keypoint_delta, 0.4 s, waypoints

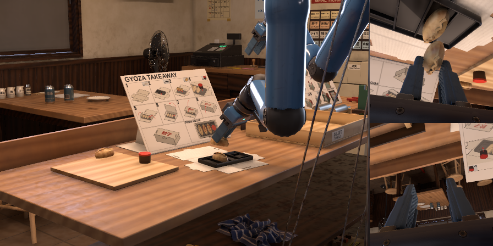R 268 100 2032, -43 77 47, -74 0 -68, 44. L 109 352 1601, -51 77 39, -61 0 -79, 25. Base. Camera 1241, 0 19 98, 100 1 0

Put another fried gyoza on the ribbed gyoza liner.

R500500500 L523512510523499538532499517 B500500500
